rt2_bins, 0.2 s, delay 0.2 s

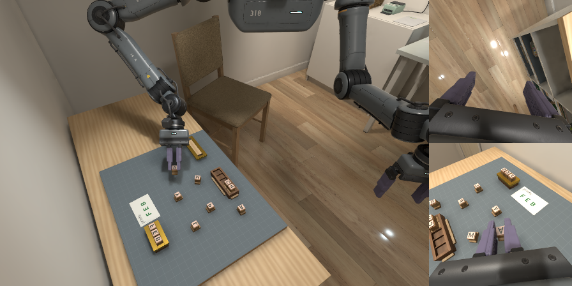R 447 -350 89, 78 0 -62, 6 -100 6, 18. L 593 287 134, 8 -10 -99, -13 -99 9, 94. Base. Camera 972 -208 710, -71 -1 -70, 0 100 -2

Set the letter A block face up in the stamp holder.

0 128 145 127 125 130 182 255 128 128 128 128 128 128 0 128 128 128
